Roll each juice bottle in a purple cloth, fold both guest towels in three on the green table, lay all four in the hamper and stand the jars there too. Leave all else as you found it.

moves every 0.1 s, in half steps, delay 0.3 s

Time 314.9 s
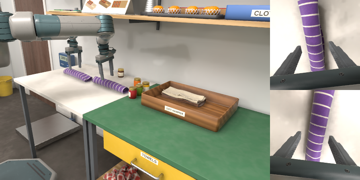C521 R453615605508599510437513424081e461518518 L379615660500600500565500576081e295546645

R500546500 L499546498
hold
hold
R499500498500500500492 L496500498500500500492
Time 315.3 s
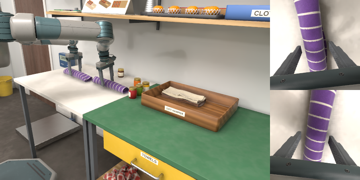C521 R453626606509599511436514424081e460525520 L379626659500600500566500575081e295552644

hold
L499498498500500500492
hold
R499498498500500500492 L499496498500500500491
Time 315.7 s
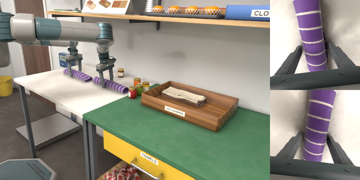C521 R453628606509599511436514424073e459527521 L379629659500600500566500575073e295553643

L499496498
R499498498500500500492 L499496498500500500492
hold
R499498498500500500492 L499498498500500500492
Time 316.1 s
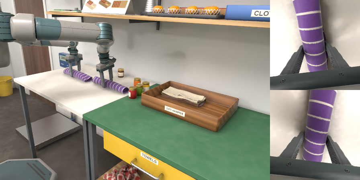C521 R453628606509599511436514424065e459527521 L379629659500600500566500575062e295553643

hold
R499498498502500499492 L499498498500500500492
hold
R499498498500500500492
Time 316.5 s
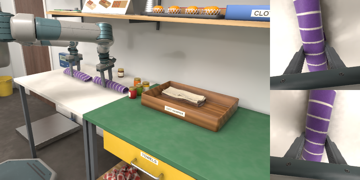C521 R453628606508599510436513424054e459527521 L379629659499600500566500575053e295553643

R499498498500500500500
hold
hold
hold
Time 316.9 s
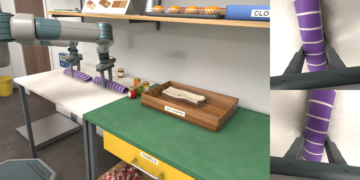C521 R453628606509599511436514424054e459527521 L379629659499600500566500575053e295553643

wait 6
R499484498 L499484498
R499466498 L499466498
R499434498e505464497 L499434498502498499500
R499404498500498500500e505444497 L499404498502496499500
R499384498500496500500 L499386498500494500500
R499376498500496500500 L499376498499494498500
